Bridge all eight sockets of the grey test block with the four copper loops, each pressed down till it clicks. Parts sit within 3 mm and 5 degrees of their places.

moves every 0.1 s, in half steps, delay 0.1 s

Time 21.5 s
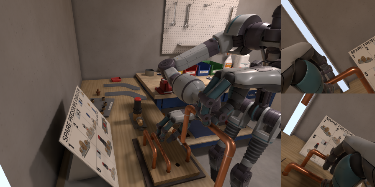C524 R530611381452587487416450477023t521536653i534579654m509580654e549567506 L541547326451586487583551523010t521458653i534428655m508427654e695533294

R483530497
R483526497 Lt504479493i497512496
R486526497
R493514497
hold
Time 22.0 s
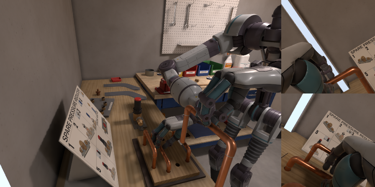C524 R526618379453587486416451477023t521536653i534579654m509580654e550569506 L541547326451586487583551523010t521458653i533428655m508428654e695533294

hold
Rt500502500i500499500m500499500
Rt500505500i500496500m500496500
hold
Rt500505500i500496500m500496500
Rt500504500i500496500m500496500
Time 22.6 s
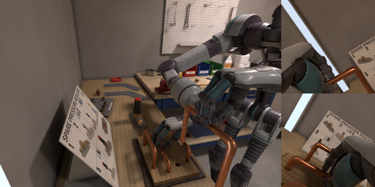C524 R526618379453587486416451477015t522541653i534576654m509576654e550569506 L541547326451586487583551523010t521458653i533428655m508428654e695533294

Rt500499500i500496500m500496500
Rt500503499i500499500m500499500
Rt501512496i499496498m500496497
Rt502520493i498493497m500493496
Rt502520493i498492497m499492496
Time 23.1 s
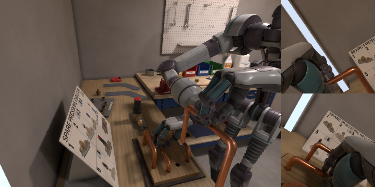C524 R526619379453587486416451477011t522543653i534574654m509574654e550569506 L541548326451586487583551523010t521458653i533428655m508428654e695533294

Ri499491497
Rm499491496
hold
hold
R500484500
R500468500e490484499
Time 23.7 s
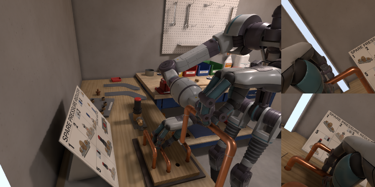C524 R526618379453587486416451477010t522544652i534574654m509574654e550569506 L541547326451586487583551523010t521458653i533428655m508428654e695533294

R503452501e486478500
R506448501e488478501
R506452501e491482501 Lt502479493
R503458501e493482500
R503478501
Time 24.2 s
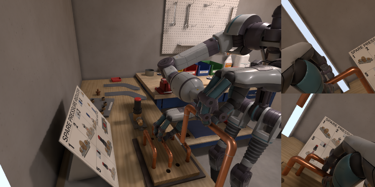C524 R526607380452587486416450477010t521544652i534574654m509574654e547564506 L541547326451586487583551523010t521458653i533428655m508428654e695533294

hold
hold
R501478504
R495454511
R478436529500498500500e483462535
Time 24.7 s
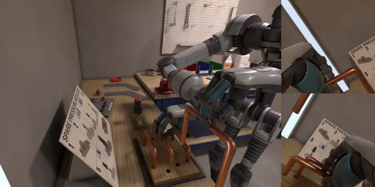C524 R527602380452587486416451477010t521544652i534574654m509574654e547563506 L541548326451586487583551523010t521458653i533428655m508428654e695533294

R459436547500496500500e479452562
R441436563500494500500e480448583
R434448570500494500500e488452594
R428460576500494500500e497456600
R427472578498492501500e505460602
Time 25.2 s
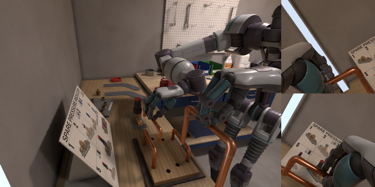C524 R514588394453587484417450474010t522544652i534574654m509574654e543552522 L541548326451586487583551523010t521458653i533428655m508428654e695533294

R424486581500492500500e511464603
R423494583500492500500e518468599
R423496583497494499500e522468594
R423498583497494499500e524468587
R424500581500492500500e525470582
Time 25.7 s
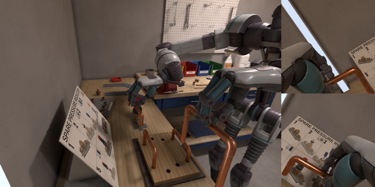C524 R494585414454587481419450469010t522544652i534574654m509574654e546543547 L541547326451586487583551523010t521458653i533428655m508428654e695533294

R424498581500492500500e527472576
R424498581498494501500e527472569
R424500581498494501500e527474562
R423498583498492501500e525474555
R423498583500492500500e524476551
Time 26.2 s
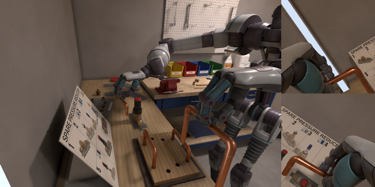C524 R475585435455587478421450464010t522544652i534574654m509574654e552535565 L541547326451586487583551523010t521458653i533428655m508428654e695533294

R423500583500494500500e523478542
R423496580498494501500e520476534
R424498581498494501500e517478529
R424502581500492500500e512480526
R424506581500492500500e508482519
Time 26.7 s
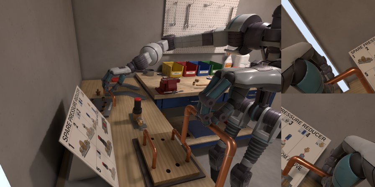C524 R455585456456586475424450459010t522544652i534574654m509574654e558529576 L541548326451586487583551523010t521458653i533428655m508428654e695533294

R423506580498494501500e505482511
R425518579498494501500
R428530576500494500500
R435548572500494500500
R443556559
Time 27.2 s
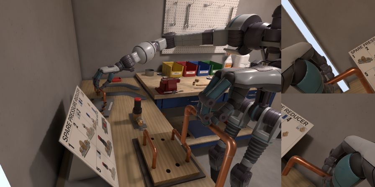C524 R436590476458586472427450454010t522544652i534574654m509574654e558525578 L541548326451586487583551523010t521458653i533428655m508428654e695533294

R459562544500498500500
R476562525500498500500
R489550512
R498540504
R501520502
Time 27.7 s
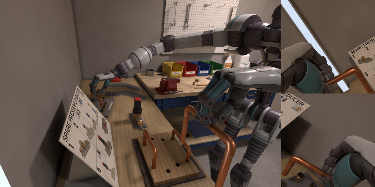C524 R428605484459586470428449453010t522544652i534574654m509574654e556530573 L541547326451586487583551523010t521458653i533428655m508428654e695533294

R503506501
hold
hold
hold
R499500498
R499500498503500501500
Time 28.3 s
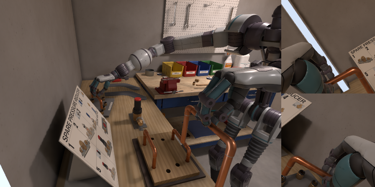C524 R428607484459586471428449453010t522544652i534574654m509574654e556533573 L541547326451586487583551523010t521458653i533428655m508428654e695533294

R501504497
R502506499
R502512499
R500510500
R500510500
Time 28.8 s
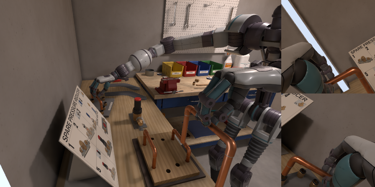C524 R428609484459587472428450452010t522544652i534574654m509574654e556534572 L541548326451586487583551523010t521458653i533428655m508428654e695533294

R501510502
R501512502
R500512500
R500510500
R500512500t503518494i498490496
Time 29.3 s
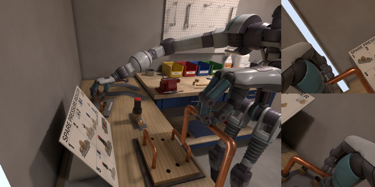C524 R428612484458586472428450452010t522544652i534574654m509574654e556537571 L541547326451586487583551523010t521458653i533428655m508428654e695533294

R501510502
R501506502
hold
R500498500
hold
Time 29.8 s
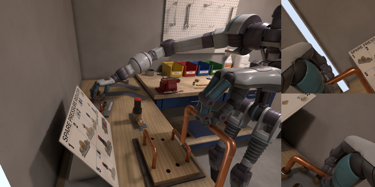C524 R428614484459586472428450452010t522543653i533573654m509574654e557539571 L541547326451586487583551523010t521458653i533428655m508428654e695533294

Rt503521492i498489496m500491496
R500504500t504533486i497484494m499485493
R500508500t504534485i497483493
R502512499m499484492
R500510500i498482493
R500510500
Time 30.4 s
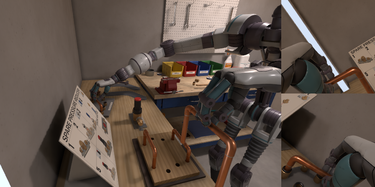C524 R428615484459586472428450452009t522544652i533573654m509573653e557540570 L541547326451586487583551523010t521458653i533428655m508428654e695533294

R500510500
R503512501
R503516501
R502522499
R502526499
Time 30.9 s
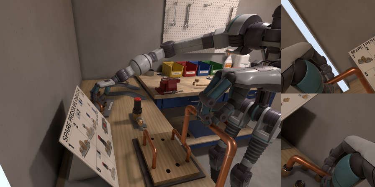C524 R428617484458586471428449453008t522545652i535574654m510574654e557542570 L541547326451586487583551523010t521458653i533428655m508428654e695533294

R500530500
R500534500t504533485i496483493
R497502499 L496500501
R499500498
hold
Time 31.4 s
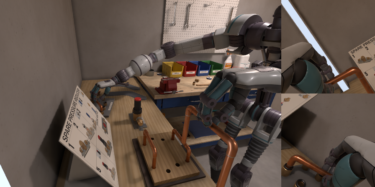C524 R428617484458586471428449453008t522546652i534575654m511575654e557543569 L541548326451586487583551523010t521458653i533428655m508428654e695533294

R499502498500500500500
hold
hold
R499496498
R502490499
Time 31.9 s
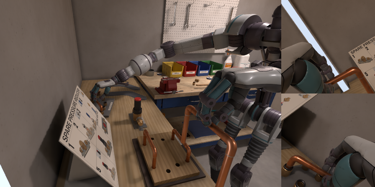C524 R428617484458586471428449452008t522546652i533574654m511574653e557542570 L541547326451586487583551523010t521458653i533428655m508428654e695533294

hold
hold
Rt504535484i498484494m497485493
R500492500
L502502499
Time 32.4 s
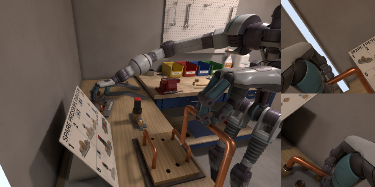C524 R428617484458586472428450452008t522545652i533573654m510573653e557541570 L541547327451586487583551523010t521458653i533428655m508428654e695533294

hold
R502496499t503528489i498490497m500490496
R502500499t501510497i499497499m500497499
R500504500t500499500i500501500m500501500
hold
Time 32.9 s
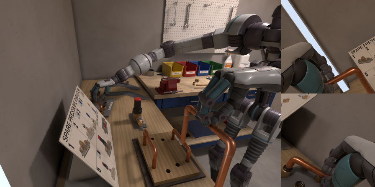C524 R428616484458586471428449453009t522543653i534572654m509572653e557541570 L541547327451586487583551523010t521458653i533428655m508428654e695533294

Ri500501500m500501500
R503504501t500500499i500502500m500502500
Rt500498500i500504500m500504500
Rt500494500i500507500m500506500
Rm500506501
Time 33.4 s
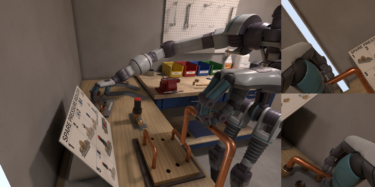C524 R428616484458586471428449452015t521540653i534576654m509576653e557541570 L541548326451586487583551523010t521458653i533428655m508428654e695533294

Rt500497501i500503501m500503501
Rm500500501
R501496502
R509482506
R519464507502500499500
R535448491506500494500
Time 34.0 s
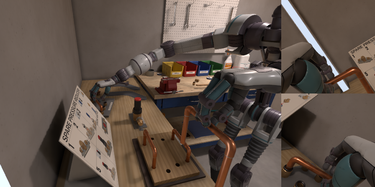C524 R428615484458586471428449452023t521536654i534580655m509580655e558541571 L541548326451586487583551523010t521458653i533428655m508428654e695533294

R551444471509500489500
R561446447516498484500e488418508
R568454433521498481500e485432496
R572456421522498478500e480438484
R574458420522498478500e476444475
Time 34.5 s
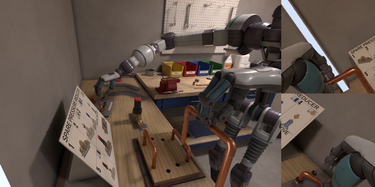C524 R441603476466592480424461448023t521536654i534580655m509579655e557525575 L541548326451586487583551523010t521458653i533428655m508428654e695533294

R572456421522498478500e473450467
R572452421522498478500e471456459
R571454419523498480500e470458451
R573454418523498480500e467460443
R570452417523500480500e466460434
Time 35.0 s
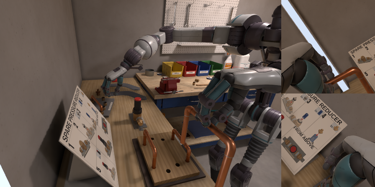C524 R461592457483599498420485442023t521536654i534580655m509579655e550513567 L541548327451586487583551523010t521458653i533428655m508428654e695533294

R571458419523500477500e464462428
R570454417522500478500e464460421
R569454420522498478500e468460416
R571456419523498480500e469462410
R571456419521500481500e473462405
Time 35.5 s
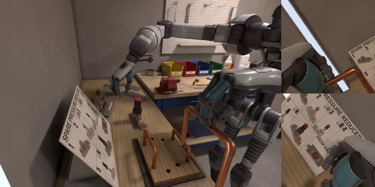C524 R480581437501599517420511441023t521536654i534580655m509579655e542503550 L541548326451586487583551523010t521458653i533428655m508428654e695533294

R577466420519502482500e477470407
R581470422514502488500e483472417
R587484428505506497500e488480436
R591502435498508504500e492492452
R593516445490512514500e496502472
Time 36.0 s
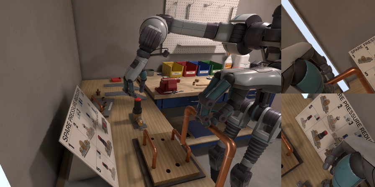C524 R500573418512595530421527445023t521536654i534580655m509579655e537496529 L541548326451586487583551523010t521458653i533428655m508428654e695533294

R593528452483514521500e495512482
R592540461479514523500e494524484
R589542465479514526500e493532478
R585538465477514527500e495534467
R587544464477516527500e492544452
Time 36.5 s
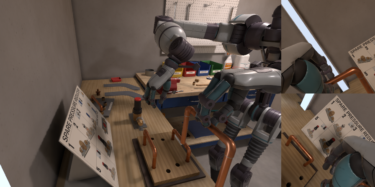C524 R523580406497599515412505452023t521536654i534580655m509579655e535499523 L541548326451586487583551523010t521458653i533428655m508428654e695533294

R587546464477516527500e492552438
R587546464477514527500e494560422
R587544464477514527500e499552405
R585548465477514527500e505552391
R563550468482512524500e510556402
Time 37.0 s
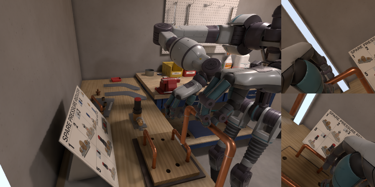C524 R544591396474597496409475467023t521536654i534580655m509579655e534512506 L541548326451586487583551523010t521458653i533428655m508428654e695533294

R539560476488510518500e513562426
R512556485e510548457
R496544493498502504500e505528482
R490526499
hold
